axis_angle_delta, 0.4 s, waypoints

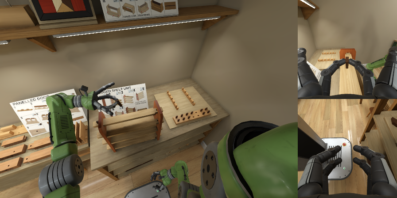R 183 -94 644, 0 70 -71, 100 0 0, 30, tips 18 -23 146, 18 23 146, -18 23 146, -18 -23 146. L 520 21 1239, -14 -99 -10, -99 14 0, 126, tips 18 102 130, 18 -101 130, -18 -10 146, -18 10 146. Base. Head -18 48. Camera 107 -23 1662, 64 -21 -74, -31 -95 0

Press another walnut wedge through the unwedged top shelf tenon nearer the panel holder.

right position: 0.0 0.0 0.0; rotation: 0.96 0.13 -0.24 0.1; gripper: 3.0; thumb: 0.0 -0.1 0.0; index: 0.0 0.0 0.0; middle: 0.0 0.0 0.0; ring: 0.0 -0.1 0.0
left position: 0.0 0.0 0.0; rotation: 0.75 0.32 0.58 0.5; thumb: 0.0 0.0 0.0; index: 0.0 0.0 0.0; middle: 0.0 1.4 -0.6; ring: 0.0 -1.4 -0.6
base: -2.8 9.2 3.2
